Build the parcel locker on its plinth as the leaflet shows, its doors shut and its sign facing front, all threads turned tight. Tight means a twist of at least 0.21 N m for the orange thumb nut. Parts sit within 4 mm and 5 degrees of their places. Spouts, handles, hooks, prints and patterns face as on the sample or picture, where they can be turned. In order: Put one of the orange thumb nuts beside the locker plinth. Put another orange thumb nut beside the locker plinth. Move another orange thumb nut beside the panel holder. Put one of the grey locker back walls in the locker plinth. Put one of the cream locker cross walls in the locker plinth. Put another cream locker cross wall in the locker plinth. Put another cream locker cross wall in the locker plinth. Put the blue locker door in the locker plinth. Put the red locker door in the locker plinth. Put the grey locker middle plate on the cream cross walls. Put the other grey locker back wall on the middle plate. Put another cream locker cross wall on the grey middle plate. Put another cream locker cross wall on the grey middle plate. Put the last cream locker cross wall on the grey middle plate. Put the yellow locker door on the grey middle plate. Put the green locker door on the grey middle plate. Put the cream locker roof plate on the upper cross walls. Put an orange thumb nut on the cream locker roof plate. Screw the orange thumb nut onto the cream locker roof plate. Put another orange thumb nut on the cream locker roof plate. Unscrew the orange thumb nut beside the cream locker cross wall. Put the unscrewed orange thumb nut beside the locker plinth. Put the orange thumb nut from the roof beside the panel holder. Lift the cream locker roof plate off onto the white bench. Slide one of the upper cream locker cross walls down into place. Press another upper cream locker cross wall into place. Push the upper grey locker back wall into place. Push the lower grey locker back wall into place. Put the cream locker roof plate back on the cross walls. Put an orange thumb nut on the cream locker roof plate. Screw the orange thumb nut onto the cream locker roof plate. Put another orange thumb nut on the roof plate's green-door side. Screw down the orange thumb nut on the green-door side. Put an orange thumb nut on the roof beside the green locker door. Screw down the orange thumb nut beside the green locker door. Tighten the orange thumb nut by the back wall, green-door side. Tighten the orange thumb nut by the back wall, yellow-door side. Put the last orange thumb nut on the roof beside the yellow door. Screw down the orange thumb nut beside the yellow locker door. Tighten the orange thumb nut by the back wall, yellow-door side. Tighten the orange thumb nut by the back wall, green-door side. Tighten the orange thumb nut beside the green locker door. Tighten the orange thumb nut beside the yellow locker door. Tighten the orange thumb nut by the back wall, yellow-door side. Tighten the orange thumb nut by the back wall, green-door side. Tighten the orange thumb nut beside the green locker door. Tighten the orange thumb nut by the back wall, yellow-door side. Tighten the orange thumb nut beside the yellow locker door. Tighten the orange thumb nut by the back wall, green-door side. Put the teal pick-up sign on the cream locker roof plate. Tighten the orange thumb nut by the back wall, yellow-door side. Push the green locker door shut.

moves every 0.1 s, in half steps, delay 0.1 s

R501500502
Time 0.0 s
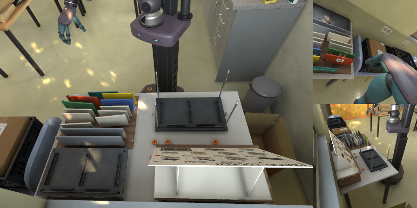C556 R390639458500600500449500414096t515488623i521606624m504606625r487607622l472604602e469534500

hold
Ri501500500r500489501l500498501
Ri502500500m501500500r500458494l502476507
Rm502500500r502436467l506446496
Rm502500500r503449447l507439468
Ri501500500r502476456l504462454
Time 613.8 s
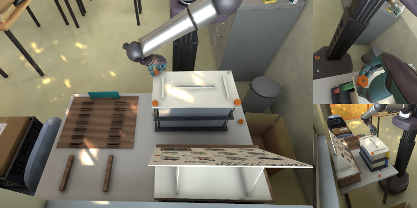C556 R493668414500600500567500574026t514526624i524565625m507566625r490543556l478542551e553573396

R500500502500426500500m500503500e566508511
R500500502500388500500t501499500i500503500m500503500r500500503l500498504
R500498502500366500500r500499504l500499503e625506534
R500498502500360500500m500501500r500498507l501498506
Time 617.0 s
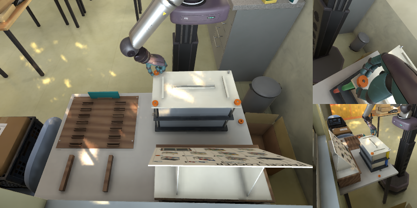C556 R493668414500600499578500562032t515523624i524570625m507571625r490540566l478539559e532552402

R500500502502388500500
R500500500502432500500
hold
hold
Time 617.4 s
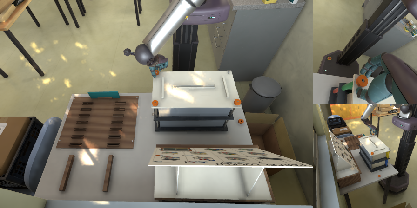C556 R493668414501600500539500592032t515523624i524570625m507571625r490540566l478539559e542552402

hold
hold
R500498502500502502500t500505500i500495500m500495500
R500498504500504500500
R500498504498510500500t500505500i500495500m500495500
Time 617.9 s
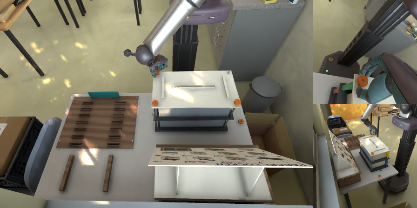C556 R493668414500600500538500592027t515526624i524567625m507568625r490540566l478539559e543552402

R500500504498520500500t500499500i500495500m500495500
R500500504500556500500i500495500m500495500
R500500502500596500500i499500500m500495500
R498500502500626500500t501507499i499499499m500499499
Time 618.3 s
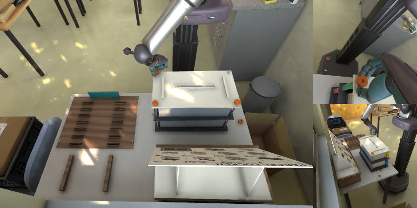C556 R493668414500600500555500583024t514524625i524562626m507563626r490540566l478539559e537552402

R496500500500638500500t502515497i499496499m499497498r500501498l500500498
R498500500498640500500t502520495i499492498m499492496r500500497l501500497
R498498500498642500500t502519494i499491497m499490495
R500498502498642500500i499490497m500488496r500500497l501501497
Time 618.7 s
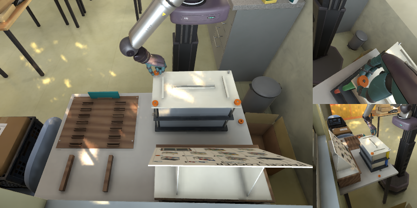C556 R493668414499600501598500520020t514528624i524563626m506564626r490540564l479539557e523551404

R500498502498642500500t502518495m500489496r500500497
R500498502498640500500l500500498
R498498502498640500500r500500497l500500498
R498498502500640500500
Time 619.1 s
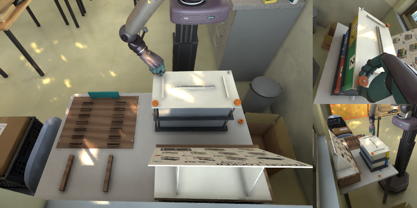C556 R493668414500600500581500441020t514528624i524562625m507564626r490540561l479540554e516546409

R498498502500642500500r500501497l500501498
R498498502500642500500e520468514
R498498502500640502500
R498498504500638502500r499501498l500501499
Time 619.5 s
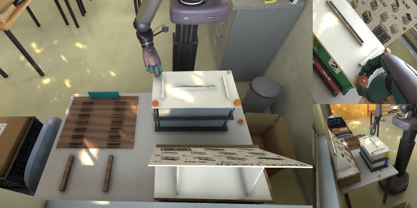C556 R493668414501600500512500401020t514528624i524562625m507564625r491541558l479541552e518540412

R500500504500636502500e586480494
R498498504500636502500
R498498504500634502500
R498498506500634502500t503519494r500502499
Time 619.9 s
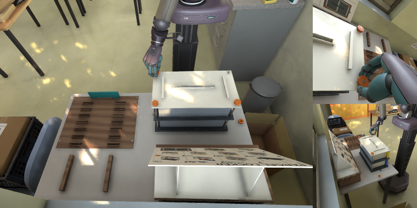C556 R493668414500600501438501422020t514528624i524562625m507563625r490542556l478542551e533536412

R498500508500636502500e684518499
R500500508500630502500
R502500506500622500500
R504500500498616500500t499520494m499492497e728644510
